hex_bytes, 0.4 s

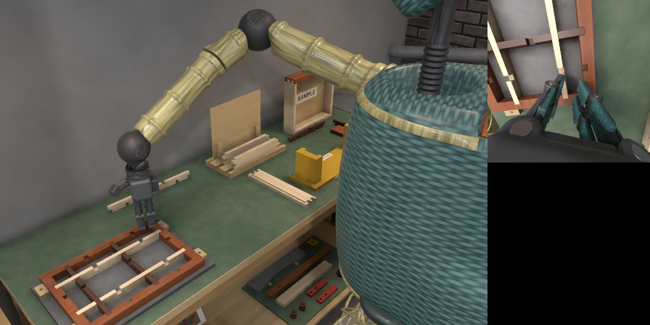R -300 790 1037, 0 100 -3, -32 3 95, 25. Base. Camera 876, -1 51 86, 100 2 0

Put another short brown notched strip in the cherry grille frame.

3E3A9378884682EBFFC5D800800800
